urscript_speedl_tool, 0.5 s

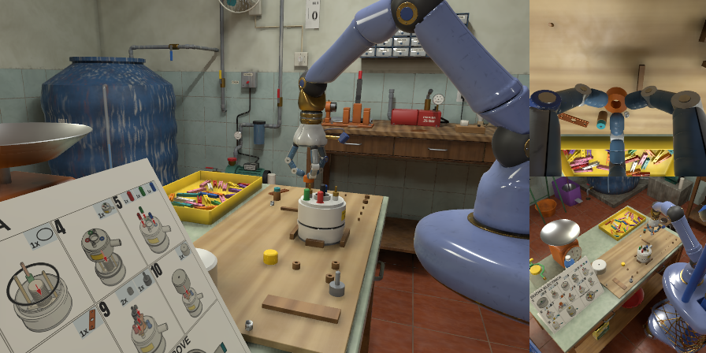R 123 268 1061, -1 100 1, -77 0 -64, 22, tips 0 -21 132, 15 9 132, -17 9 132. Base. Camera 371, 0 25 97, 100 -1 0

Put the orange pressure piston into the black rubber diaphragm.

speedl(in_tool([0.170, 0.135, -0.075, 0.01, 0.00, -0.56]), a=5)
rq_move(242)
set_thumb([0.000, 0.000, 0.000])
set_index([0.002, 0.000, 0.002])
set_middle([0.000, 0.000, 0.000])
set_base([0.000, 0.000, 0.000])
